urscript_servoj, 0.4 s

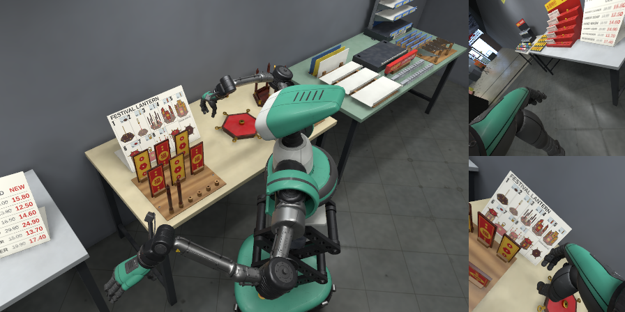R joints 116 85 -86 134 68 -100 79, 420 -335 277, -1 0 -100, 80 -60 -1, 31, tips 15 24 125, 24 70 126, 6 70 126, -10 40 66, -21 39 60. L joints 96 87 -61 91 72 -83 28, 494 553 331, 1 0 -100, -89 -45 -1, 96, tips 15 12 123, 21 -106 124, 4 -106 125, -13 -107 122, -28 -104 102. Torso joints 219. Base. Camera 176 1015 1323, 6 -72 -69, -99 -11 3
servoj([2.0201, 1.4893, -1.5022, 2.3333, 1.1932, -1.7396, 1.3811]) # right
rq_move(174) # right
set_thumb([0.015, 0.024, 0.125]) # right
set_index([0.024, 0.070, 0.126]) # right
set_middle([0.006, 0.070, 0.126]) # right
set_ring([-0.010, 0.040, 0.066]) # right
set_little([-0.021, 0.039, 0.060]) # right
servoj([1.6681, 1.5220, -1.0621, 1.5937, 1.2611, -1.4425, 0.4834]) # left
rq_move(0) # left
set_thumb([0.015, 0.012, 0.123]) # left
set_index([0.021, -0.106, 0.124]) # left
set_middle([0.004, -0.106, 0.125]) # left
set_ring([-0.013, -0.107, 0.122]) # left
set_little([-0.028, -0.104, 0.102]) # left
set_torso([0.219])
set_base([0.000, 0.000, 0.0000])

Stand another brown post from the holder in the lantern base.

servoj([2.0237, 1.1722, -1.5560, 2.2912, 1.2091, -1.7499, 1.5796]) # right
servoj([1.6629, 1.5216, -1.0664, 1.5924, 1.2614, -1.4360, 0.4847]) # left
set_torso([0.221])
set_base([0.000, 0.000, 0.0001])
